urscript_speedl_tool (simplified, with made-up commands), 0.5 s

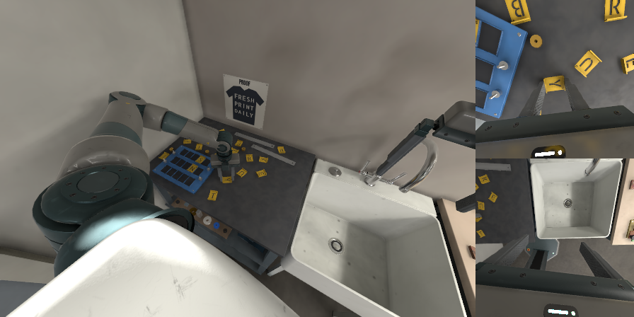R 391 293 182, 0 100 0, 78 0 -63, 128. L -58 692 477, 0 100 0, 100 0 8, 48. Base. Head 39 48. Camera 708, 0 75 66, 100 0 0

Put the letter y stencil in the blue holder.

right: speedl(in_tool([0.000, 0.001, 0.000, 0.00, 0.00, 0.00]), a=5)
right: rq_move(0)
left: speedl(in_tool([-0.001, -0.063, -0.106, 0.00, -0.01, -0.38]), a=5)
left: rq_move(167)
set_base([0.000, 0.000, 0.000])
set_head([0.00, 0.00])
